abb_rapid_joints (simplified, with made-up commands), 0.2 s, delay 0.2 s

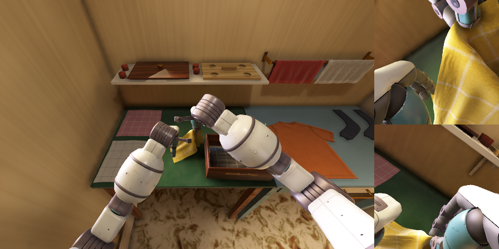R joints 60 29 -48 120 19 -98 54, 659 -46 169, 4 0 -100, 100 0 4, 0, tips 22 54 150, 30 70 153, 6 67 152. L joints 36 13 -27 113 1 -87 29, 662 69 36, 0 1 -100, -100 1 0, 102, tips 22 3 153, 29 -119 154, 6 -119 155. Torso joints 494. Base. Head 0 46. Camera 187 0 683, 70 0 -72, 0 -100 0
T_ROB_R: MoveAbsJ [59.6,28.8,-47.8,120.5,18.6,-97.6,53.9], v10, fine, tool0;
T_ROB_R: g_MoveTo 0.0;
T_ROB_R: Set_thumb [21.7,54.1,150.1];
T_ROB_R: Set_index [29.7,69.7,153.3];
T_ROB_R: Set_middle [5.8,67.4,151.5];
T_ROB_L: MoveAbsJ [35.8,13.2,-26.7,112.6,0.9,-86.9,28.9], v10, fine, tool0;
T_ROB_L: g_MoveTo 101.7;
T_ROB_L: Set_thumb [21.6,3.1,153.3];
T_ROB_L: Set_index [29.5,-119.2,154.3];
T_ROB_L: Set_middle [5.7,-118.7,154.7];
Set_torso [494.5];
Set_base [0.0,0.0,0.0];
Set_head [-0.1,45.7];

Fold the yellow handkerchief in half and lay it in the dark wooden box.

T_ROB_R: Set_thumb [23.8,69.3,143.8];
T_ROB_R: Set_index [29.2,56.9,148.0];
T_ROB_R: Set_middle [5.9,65.3,150.5];
T_ROB_L: MoveAbsJ [35.0,13.0,-27.1,111.3,0.2,-84.8,29.2], v40, fine, tool0;
T_ROB_L: g_MoveTo 101.6;
T_ROB_L: Set_thumb [21.7,3.0,153.4];
T_ROB_L: Set_index [29.9,-119.6,155.0];
T_ROB_L: Set_middle [5.6,-118.9,154.6];
Set_base [0.1,0.0,0.0];
